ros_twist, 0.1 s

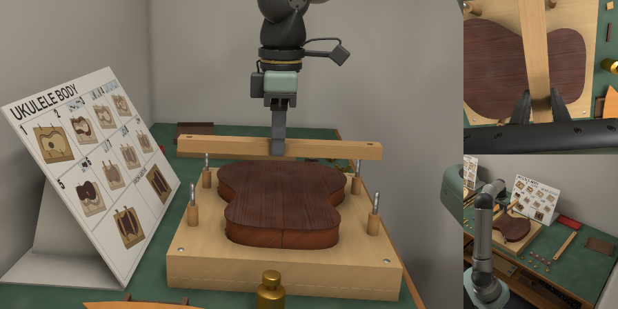R 528 270 183, 0 -1 -100, 1 100 -1, 27. Base. Camera 545 995 398, 7 -95 -31, -100 -8 1

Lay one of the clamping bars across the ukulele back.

twist: {linear: {x: -0.029, y: 0.105, z: -0.093}, angular: {x: 0.00, y: 0.00, z: 0.00}}
gripper: {position: 0.000}
cmd_vel: {linear: {x: 0.000, y: 0.000}, angular: {z: 0.00}}
